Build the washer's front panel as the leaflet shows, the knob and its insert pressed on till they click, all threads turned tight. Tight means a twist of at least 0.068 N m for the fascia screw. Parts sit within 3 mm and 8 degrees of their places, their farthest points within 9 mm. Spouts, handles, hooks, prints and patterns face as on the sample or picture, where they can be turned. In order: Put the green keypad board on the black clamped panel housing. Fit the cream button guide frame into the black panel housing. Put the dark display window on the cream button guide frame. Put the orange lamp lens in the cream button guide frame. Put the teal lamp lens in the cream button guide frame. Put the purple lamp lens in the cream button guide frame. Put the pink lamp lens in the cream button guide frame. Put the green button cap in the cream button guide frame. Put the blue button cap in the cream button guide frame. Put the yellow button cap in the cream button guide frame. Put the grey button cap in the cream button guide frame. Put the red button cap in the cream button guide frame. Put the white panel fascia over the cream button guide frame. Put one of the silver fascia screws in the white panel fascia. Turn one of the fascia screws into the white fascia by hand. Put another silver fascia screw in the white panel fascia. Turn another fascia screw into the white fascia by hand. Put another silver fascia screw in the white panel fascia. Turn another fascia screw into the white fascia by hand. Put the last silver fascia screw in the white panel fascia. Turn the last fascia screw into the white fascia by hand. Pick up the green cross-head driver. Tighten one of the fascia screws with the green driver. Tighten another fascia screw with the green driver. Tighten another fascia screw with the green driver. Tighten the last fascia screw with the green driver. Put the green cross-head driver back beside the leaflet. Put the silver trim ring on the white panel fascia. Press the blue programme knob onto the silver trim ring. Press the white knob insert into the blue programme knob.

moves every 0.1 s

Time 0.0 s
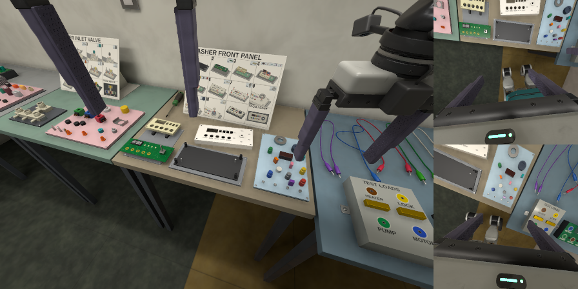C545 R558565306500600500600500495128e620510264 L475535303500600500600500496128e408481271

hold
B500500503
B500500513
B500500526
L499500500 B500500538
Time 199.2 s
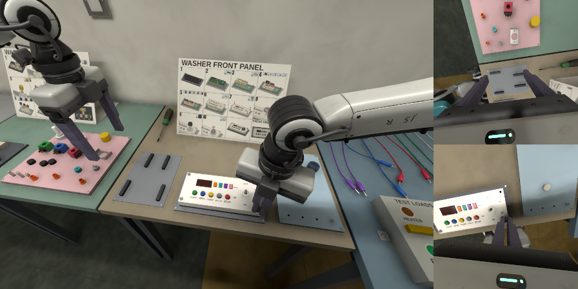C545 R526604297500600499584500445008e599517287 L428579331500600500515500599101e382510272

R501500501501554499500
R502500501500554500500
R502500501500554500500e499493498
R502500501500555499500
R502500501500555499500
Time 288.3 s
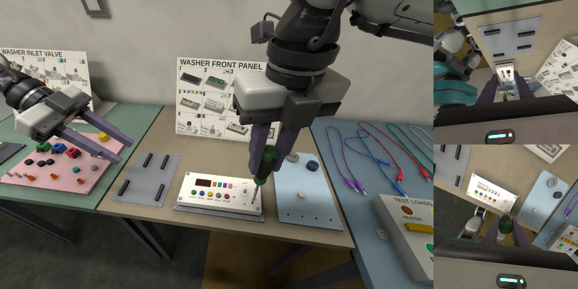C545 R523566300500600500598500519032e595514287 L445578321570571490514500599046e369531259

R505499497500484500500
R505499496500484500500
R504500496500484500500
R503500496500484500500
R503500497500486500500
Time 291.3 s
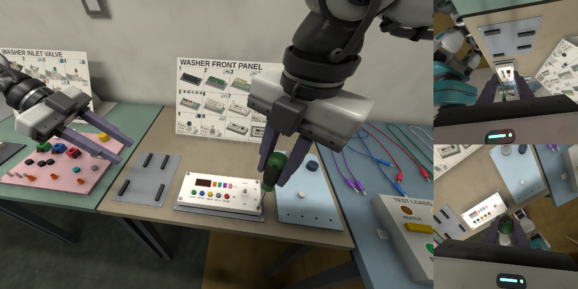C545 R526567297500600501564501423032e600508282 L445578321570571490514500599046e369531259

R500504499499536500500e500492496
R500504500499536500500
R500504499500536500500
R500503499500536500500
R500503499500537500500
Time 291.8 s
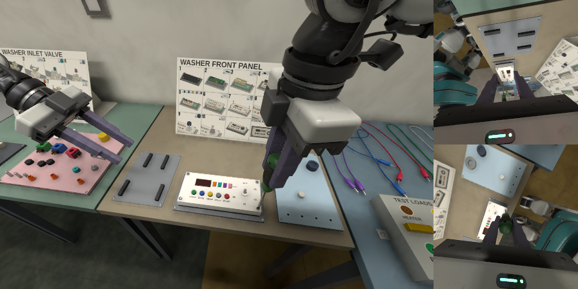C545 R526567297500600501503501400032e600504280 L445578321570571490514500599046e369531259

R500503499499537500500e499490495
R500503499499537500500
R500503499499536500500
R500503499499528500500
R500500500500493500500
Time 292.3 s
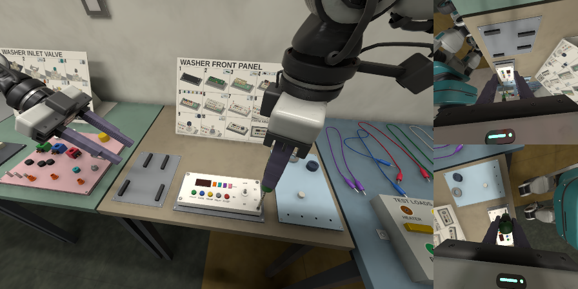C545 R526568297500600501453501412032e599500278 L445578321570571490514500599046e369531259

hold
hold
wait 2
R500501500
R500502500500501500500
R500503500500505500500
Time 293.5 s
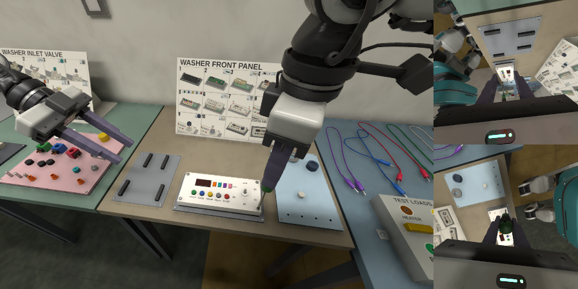C545 R526568297500600501449501414032e599500278 L445578321570571490514500599046e369531259

R500503501500512500500
R500500500500499500500
hold
hold
hold
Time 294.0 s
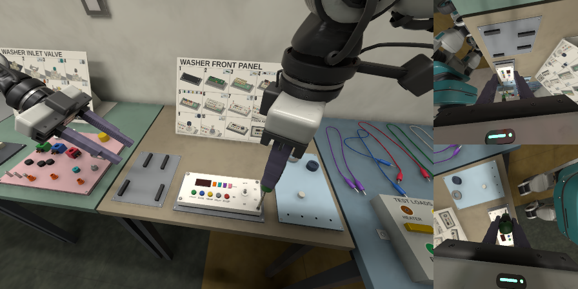C545 R526567297500600501447501415032e599499277 L445578321570571490514500599046e369531259

hold
R500492500
R499485501
R495481506502499502500
R490482512503496506500
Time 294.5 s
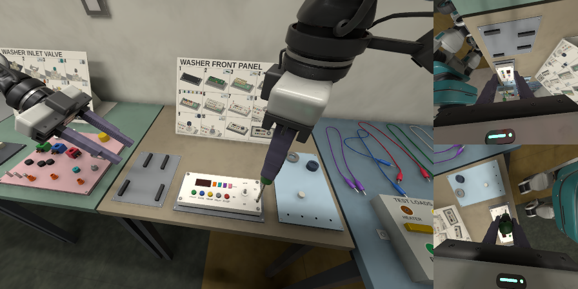C545 R525561298498600503448501414032e599497277 L445578321570571490514500599046e369531259

R488489513505493510500
R488497512507492513500
R488501511507491515500
R487502511506491515500 L501500500
R486504512506491515500 L506498500
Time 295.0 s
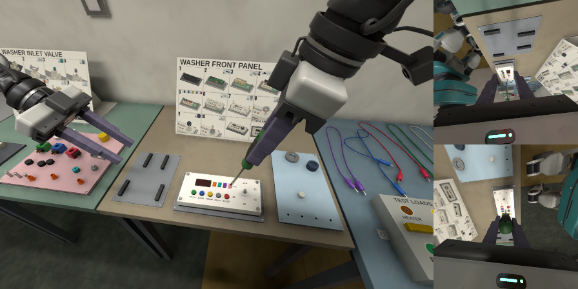C545 R518560305472595512462500407032e607505275 L445578321570571490514500599046e369531259

R485505513506491516500 L513495499
R485505513505491516500 L525490497
R485505513504491516500 L537486496
R485505512504491516500 L543483496
R487504511503492515500 L546482496
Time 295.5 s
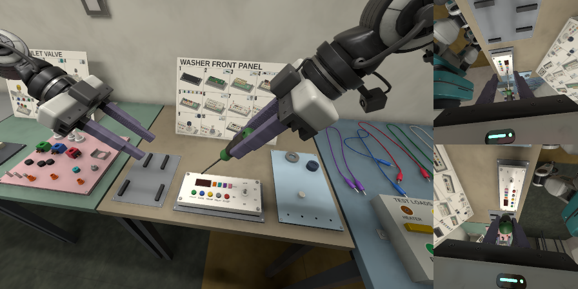C545 R510563311445583512478500403032e615519274 L460572319570571490514500599046e372528264

R489503510502493513500 L547481496e514485520
R491503508502495510500 L547482496e516482520
R494502505502497507500 L544485496
R496501503501498505500 L540488496500499499500
L534492497
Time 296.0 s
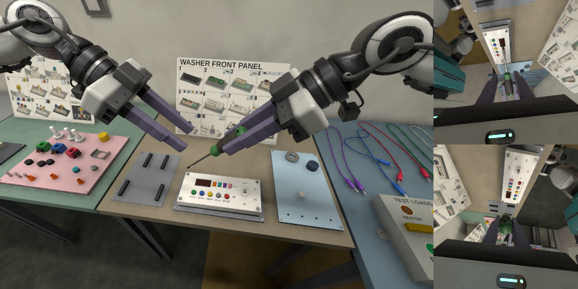C545 R506564315431572509486500401032e618527273 L485563317570571490514500599046e380520275

L529498497
R500499500 L526505497
L524510497
L522512497
L520513498
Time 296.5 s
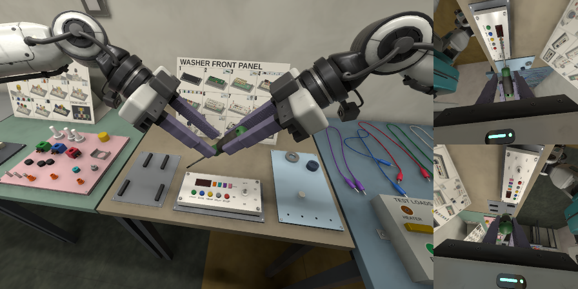C545 R506564315431572509486500401032e618527273 L500566315570571490514500599046e388519283

L515510498
L510507499
Le504496502
hold
L500499500
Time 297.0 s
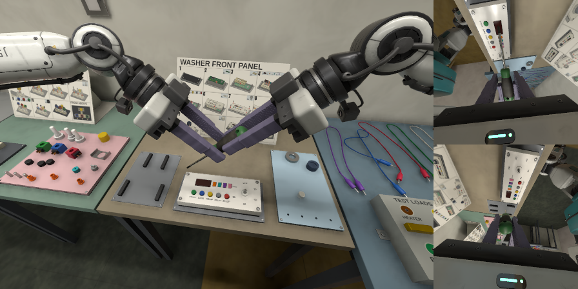C545 R506564315431572509486500401032e618527273 L504569315570571490513500599046e391518285

L500500500500500500460
L500500500500500500460
L500500500500500500460
hold
L500500500500500500464
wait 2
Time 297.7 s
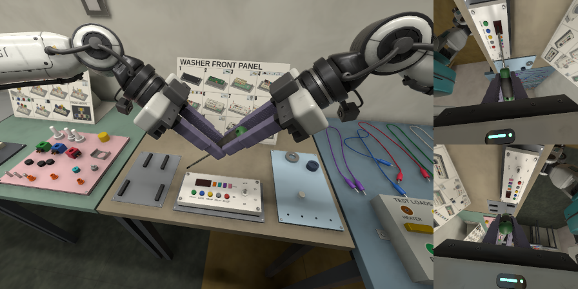C545 R506564315431572509487499401032e618527273 L504569315570571491513500599029e391518285

hold
R500500500500500500514
hold
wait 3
R500500500
R502498500
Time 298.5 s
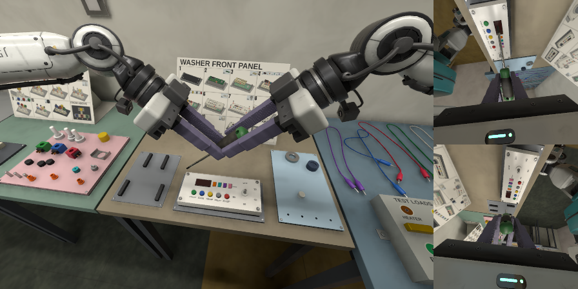C545 R506564315431572509487499401046e618527273 L504569315570571490513500599029e391518285

R507493499
R514485498e509495489
R522477497e511493485
R526474497e512494483
R524476497
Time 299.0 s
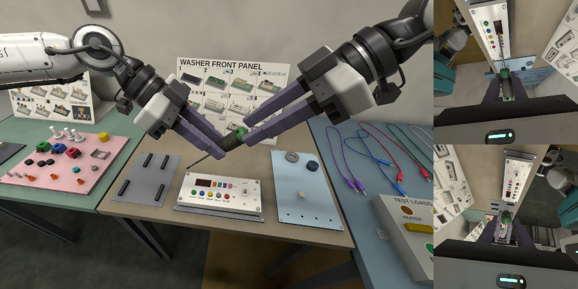C545 R516554314431571509486500401046e622525267 L504569315570571490513500599029e391518285

R518481497
R511488498
R506494499
hold
hold
hold
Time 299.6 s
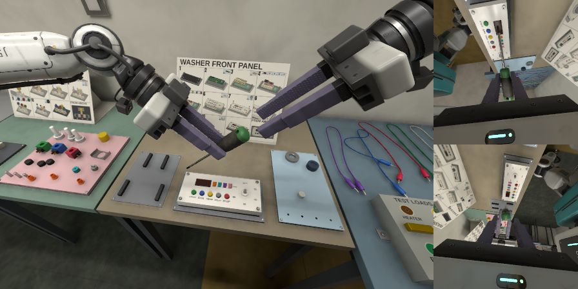C545 R521549313431571509487499401046e624524264 L504569315570571490513500599029e391518285

B500500496
B500500485
B500500469
B500500454
R502499500 B500500442
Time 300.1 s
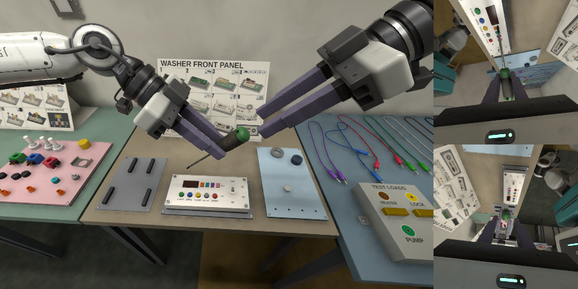C545 R521549313431572509487499401046e623524267 L504569315570571490513500599029e389518283

L501500500 B500500435
B500500432
B500500433
B500500439
B500500448
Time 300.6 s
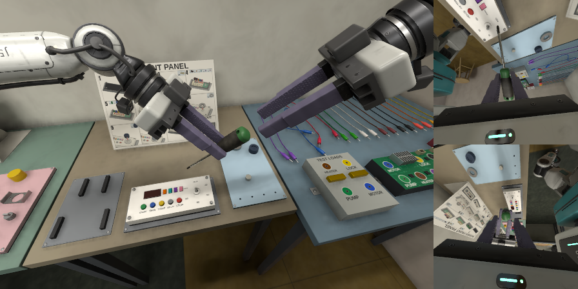C545 R521549313431571509487499401046e624524264 L504569315570571490514500599029e391518285

B500500461
R499501500 B500500476
hold
R498500500 L498500500
hold
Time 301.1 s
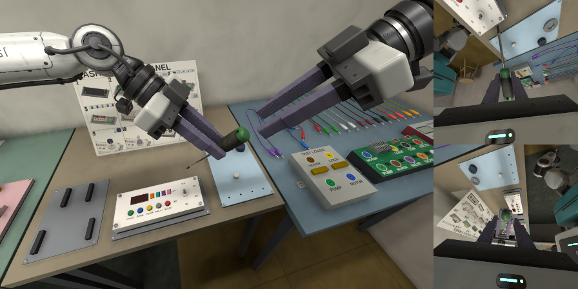C545 R520549313431572509487499401046e624524264 L504569315570571490513500599029e391518285

hold
hold
R498505504500499498508 L493501503500497501500
R496511510499497495500 L483502506500493503500
R493520519499495491500 L468504510500486505500
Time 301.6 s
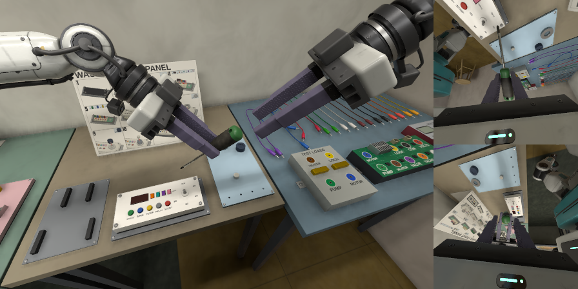C545 R519552316434575506490499401054e622523267 L499570317569573496506500600029e388518283

R491528526499493487500 L455507513499481507500
R489533530500492484500 L446507514498478508500
R489534532500492483500 L441508513497477508500e474498464
R489534534501492484500 L439508510497476508500e476501463
R489534534502492484500 L437507508496476508500e479506465
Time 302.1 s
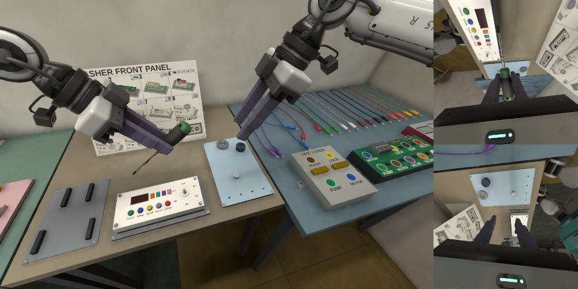C545 R514568332455590498504499400054e601521286 L471573323556581518467502595029e374517265

R489534534502492483500 L436507506495476508500
R489533535503492483500 L434508505494476508500
R490533535504492484500 L434508504493476508500
R491533534504492484500 L434508504493476507500
R492531531504492484500 L435507505493476506500
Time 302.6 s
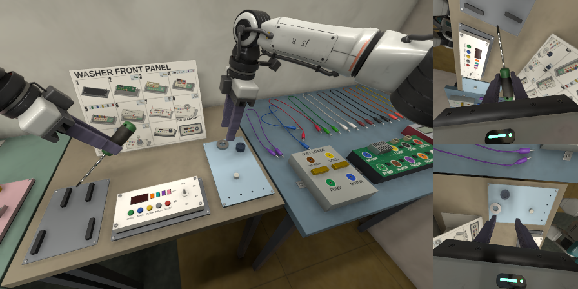C545 R509586350485599496519499402054e570523298 L436578326534589529429505570029e366526248

R493528526505492485500 L436507506492476505500
R495527520504495491500 L439507509492476505500
R496527515502498497500 L441507511492476504500e500499498
R498521509 L445507515491476503500e502494506
R499513503 L449506520491476503500e505491516
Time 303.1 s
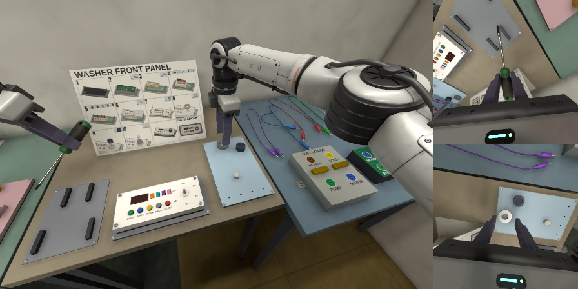C545 R506600359500600499527499404054e551531299 L403581331516595526405508531029e364528245

R500506501 L454507525491476502500e508487523
L458506531491476501500
L464507537492476500500
L470509542492476499500
L477514541493478499500e529498551
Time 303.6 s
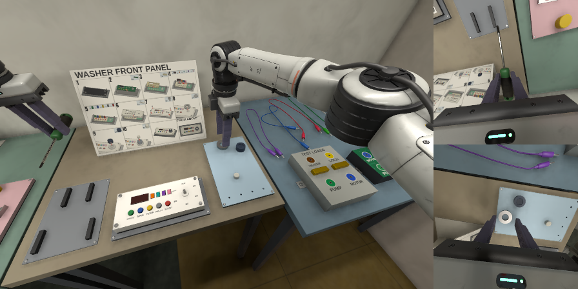C545 R506602360500600500527500404054e551531299 L382586348507599513402509484029e373521264

L484520537494481499500
L490529527497488499500
L495539517
L498540508500499500500
L500534503500500500500
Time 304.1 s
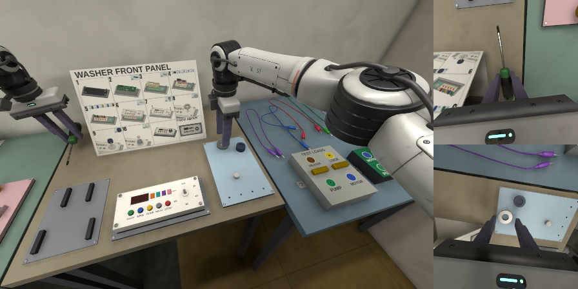C545 R506602360500600500527500404054e551531299 L376604360506599508407509465029e384528281

L501524502
L501516500
L501510500
L500508500
L500506500
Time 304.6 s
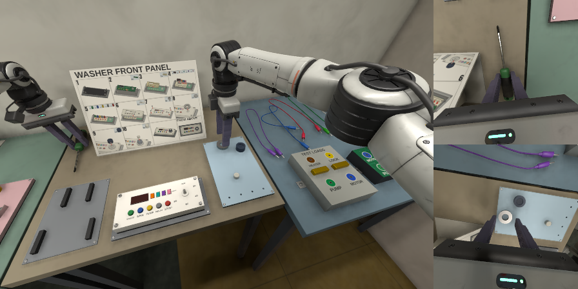C545 R506602360499600500527500404054e551531299 L376612361506599509407509465029e384532282

hold
hold
R500506501
R500511501
R500513501
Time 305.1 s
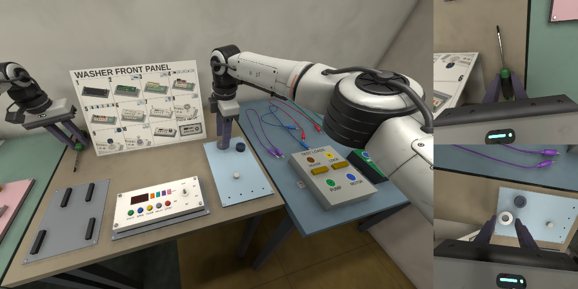C545 R506604360499600500527500404054e550533299 L376612361506599509407509465029e384532282

R500513501
R500512500
R500509500
hold
hold
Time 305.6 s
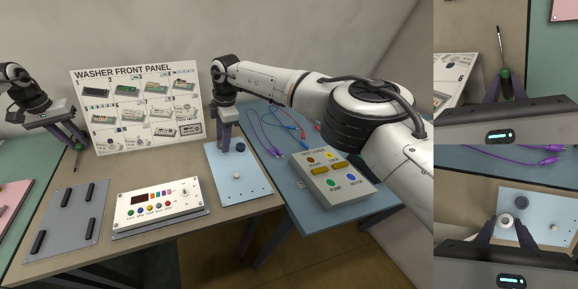C545 R506609360499600500527500404054e550535299 L376612361506599509407509465029e384532282

R500500501500500499487
R500501500
R500501500500500500500
R500501500
hold
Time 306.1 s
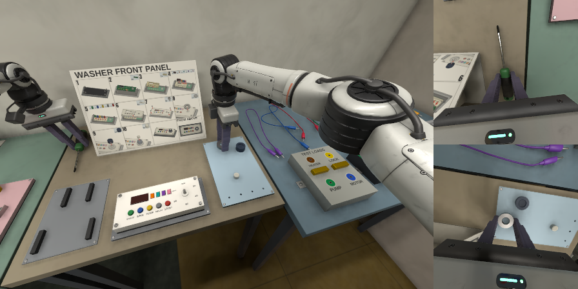C545 R506610360500600500527500404044e550536299 L376612361506599509407509465029e384532282

hold
R500500500500500500497
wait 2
R500493501 L500501500500500500510
R499484500 L500500500500500500509
R496472493 L500495500
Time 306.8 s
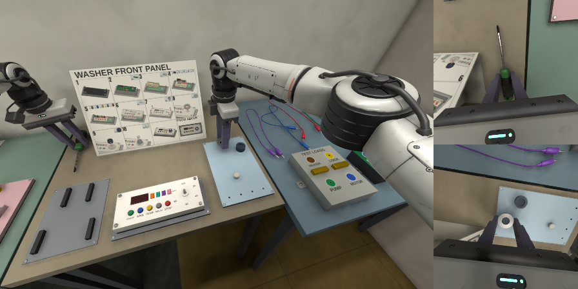C545 R505605359500600500527500404043e550534299 L376611360506599509407509465031e384532282

R492465485 L500486500
R486472471 L500471500
R479485458e517479498 L501461498500501500500
R476494452 L503464487500507500500
R475499451 L504472474499515501500
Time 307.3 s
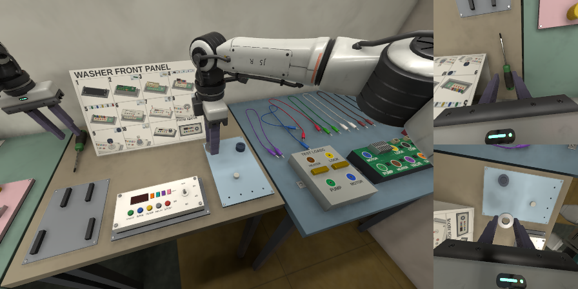C545 R496595340500600501527501404043e558523299 L376595357506599508404509472038e382526278

R475500451 L505480463498524501500
R475500451 L507486457498532501500
R476501452 L507489452498536502500
R477500455 L507489450498536502500e480503461
R481500462 L508489449499536502500
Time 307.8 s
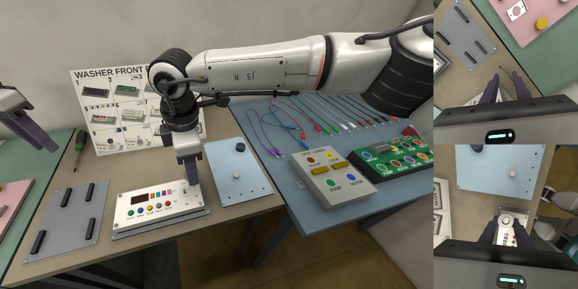C545 R484595317500600501527501404043e556519298 L380588335506600503403505526038e369525258

R485501469 L508489449499536502500
R490505482 L507489449498536502500
R496507493 L507489449498535502500
L507490451499534501500
L507490454499533501500
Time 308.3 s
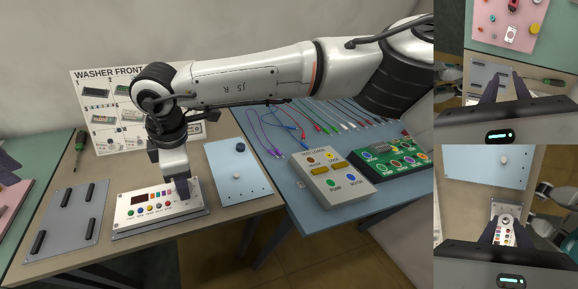C545 R479597308500600500527500404043e553519297 L384582308502600500440501580038e363535238

L506491461499528501500
L505493470499522501500
R500501500 L503496479499515501500
L501498487499509500500
L501499494
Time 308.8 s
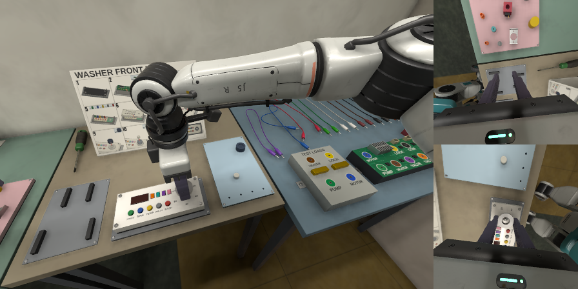C545 R479597308500600500527500404043e553519297 L386579293500600500472499596038e362542228

hold
L500500500500500500500
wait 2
R499502501
R499504501
R500505501
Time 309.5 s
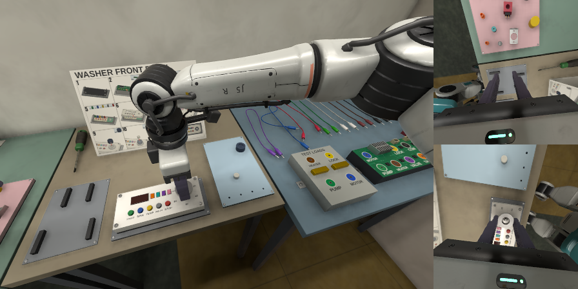C545 R479598308500600500527500404043e553519298 L386579293500600500473500596038e362542228

R500505501
R500505500
R499505500
R500506500
R500506500
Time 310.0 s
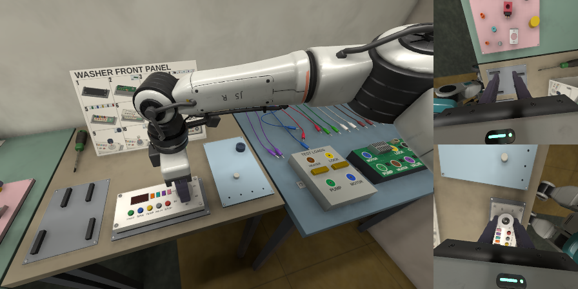C545 R479601308500600500527500404043e552521298 L386579293500600500473500596038e362542228

R500505500
R500504500500500500509
R500503500
hold
hold
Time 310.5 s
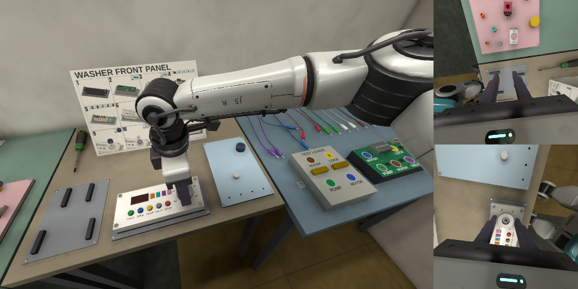C545 R479603308500600500527500404052e552522298 L386579293500600500473500596038e362542228

hold
hold
R501493500
R503486503500500500489
R513483514
R524484527
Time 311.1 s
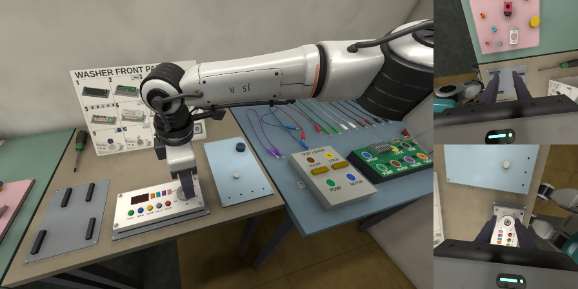C545 R481598311500600500527500404052e555520298 L386579293500600500473500596038e362542228

R531490536
R534497539
R536500540
R537500540
R536501540
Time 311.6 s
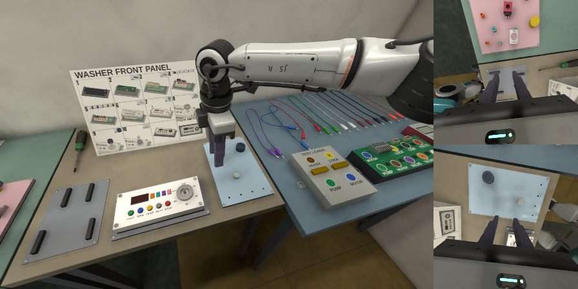C545 R502595334500600500527500404041e567521298 L386579293500600500473500596038e362542228

R536501540
R535501539
R533501537
R528505531
R521508524
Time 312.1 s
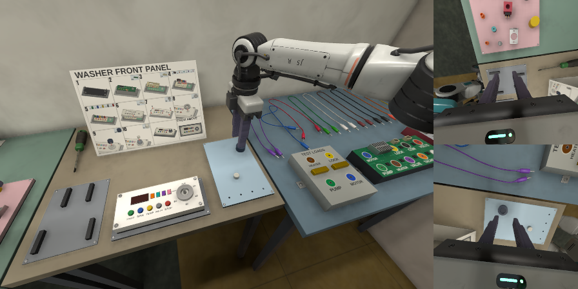C545 R519597353499600499527499404041e571525298 L386579293500600500473500596038e362542228

R512510514
R504509506
R501505502
hold
hold
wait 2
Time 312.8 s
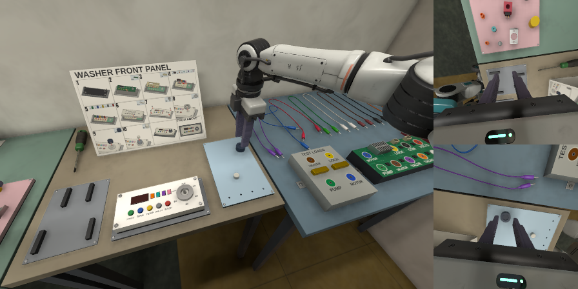C545 R522600355500600500527500404041e571528299 L386579293500600500473500596038e362542228

R499506500
R499512500
R500516500
R500516500
R500514500
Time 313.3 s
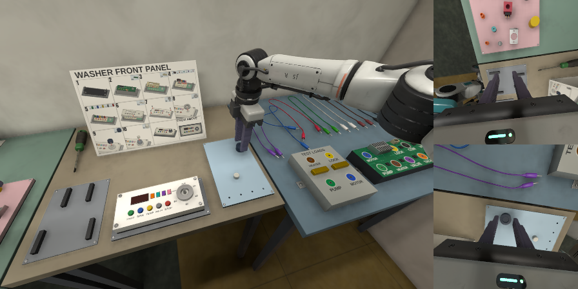C545 R521606355500600500527500404041e571531299 L386579293500600500473500596038e362542228

R500510500
R500505500
hold
R500500500
R500500500500500500460
hold
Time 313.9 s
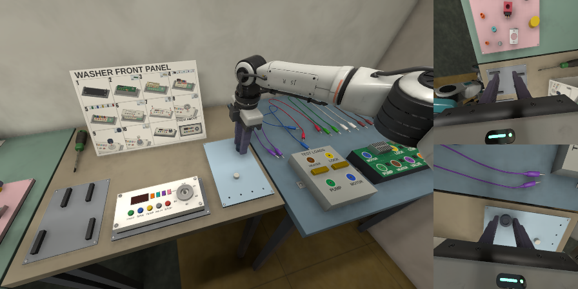C545 R521609355500600500527500404041e570532299 L386579293500600500473500596038e362542228

R500501500
hold
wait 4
R500494500
R500486499
R497473496
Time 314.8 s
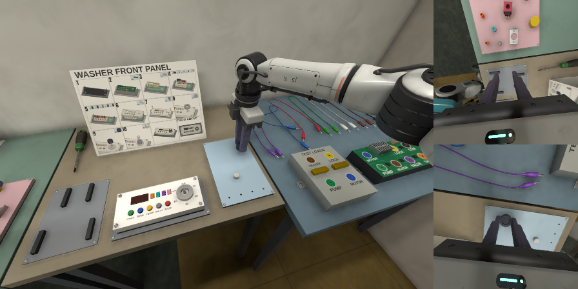C545 R521606355500600500527500404032e571531299 L386579293500600500473500596038e362542228

R491466491e500478497
R481471480 Le501504502
R472482468
R467492463
R466497462
